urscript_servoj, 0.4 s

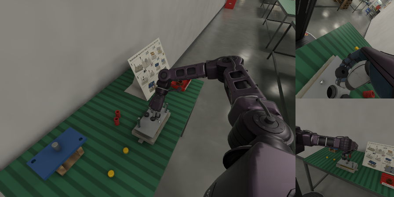R joints 85 83 -110 92 129 -66 -100, 360 -360 922, 1 0 -100, -3 100 0, 21, tips 12 22 105, 20 56 106, 5 55 105, -8 36 47, -18 35 43. Torso joints 715. Base. Camera 226 103 1493, 28 -67 -69, -90 -43 5
servoj([1.4851, 1.4420, -1.9138, 1.5985, 2.2559, -1.1466, -1.7385])
rq_move(188)
set_thumb([0.012, 0.022, 0.105])
set_index([0.020, 0.056, 0.106])
set_middle([0.005, 0.055, 0.105])
set_ring([-0.008, 0.036, 0.047])
set_little([-0.018, 0.035, 0.043])
set_torso([0.715])
set_base([0.000, 0.000, 0.0000])

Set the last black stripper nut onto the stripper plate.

servoj([1.3950, 1.4065, -1.9348, 1.5042, 2.2869, -1.1504, -1.9229])
rq_move(235)
set_thumb([0.014, 0.038, 0.100])
set_index([0.019, 0.047, 0.103])
set_middle([0.005, 0.050, 0.103])
set_little([-0.018, 0.034, 0.043])
set_base([0.000, 0.000, -0.0003])
